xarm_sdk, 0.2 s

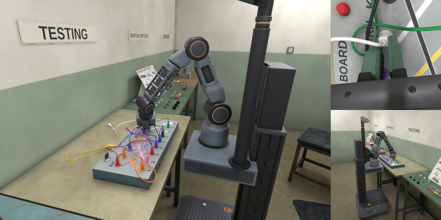R 414 28 73, 16 -49 -86, -96 -29 -1, 11. Base. Camera 34 958 532, 27 -90 -34, -96 -29 2
arm.set_servo_cartesian([414.5, 27.8, 73.3, -179.3, -30.8, -73.6])
arm.set_gripper_position(99)
base.move(0.0, 0.0, 0.0)

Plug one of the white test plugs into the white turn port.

arm.set_servo_cartesian([414.3, 28.7, 62.4, -179.5, -30.0, -73.5])
arm.set_gripper_position(0)
